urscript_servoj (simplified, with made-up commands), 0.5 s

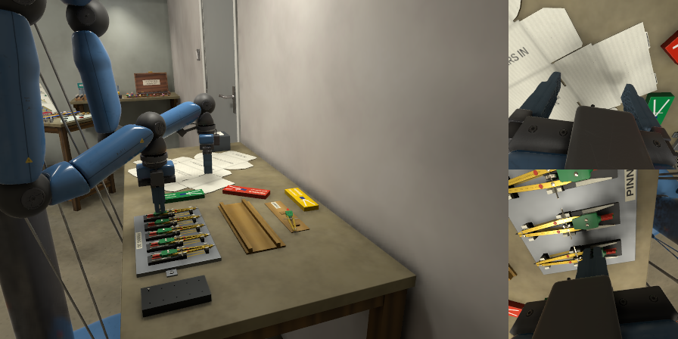R joints -45 -13 125 0 -111 123, 266 -32 46, 0 0 -100, -98 -20 0, 3. L joints 13 -2 116 0 -114 -13, 400 287 57, 0 0 -100, 0 -100 0, 94. Torso joints 686. Base. Camera 420 -941 441, 11 94 -31, 99 -13 -2
right: servoj([-0.7771, -0.2349, 2.1797, 0.0011, -1.9439, 2.1453])
right: rq_move(246)
left: servoj([0.2183, -0.0413, 2.0294, -0.0002, -1.9883, -0.2185])
left: rq_move(0)
set_torso([0.686])
set_base([0.000, 0.000, 0.0000])

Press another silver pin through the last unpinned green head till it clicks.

right: servoj([-0.7768, -0.2407, 2.1621, 0.0009, -1.9201, 2.1446])
right: rq_move(255)
set_base([0.000, 0.000, -0.0002])
